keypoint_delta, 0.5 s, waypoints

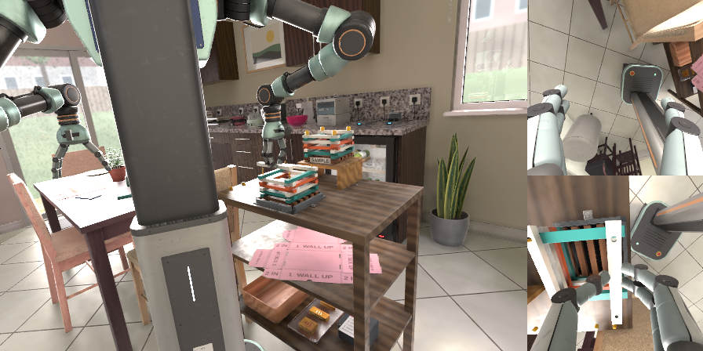R 25 220 990, 0 100 0, -73 0 -69, 13, tips 0 -15 145, 12 15 147, -12 15 147. L -606 164 898, 0 100 0, 96 0 27, 126, tips 0 75 145, 12 -74 147, -12 -74 147. Base. Camera 385, -2 26 97, 100 9 0

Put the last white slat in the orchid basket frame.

R503502494492500491511500508t500512495i500491497m500489496 L500500500 B500500500
